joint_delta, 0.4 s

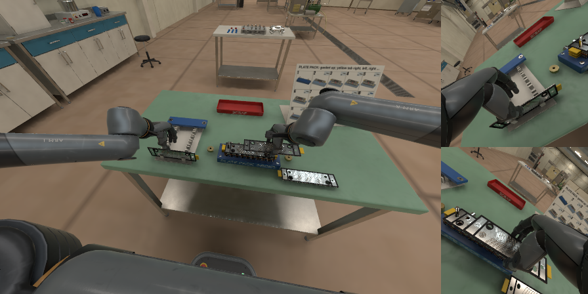R joints 80 78 -79 119 -118 59 -109, 523 -132 120, 2 8 -100, 100 1 2, 52, tips 17 12 124, 27 81 125, 6 81 124, -16 80 121. L joints 92 105 -116 140 42 -39 77, 494 270 102, 0 -7 -100, -100 3 0, 30, tips 17 -23 124, 26 -70 125, 6 -70 125, -15 -71 121. Torso joints 641. Base. Camera 128 11 543, 65 9 -75, 14 -99 0

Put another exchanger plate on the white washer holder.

R441710490566563380370485t502530494i499483498m500491498r500496499 L500500500501499499501500t500500500i500500500m500500500r500500500 B500500500
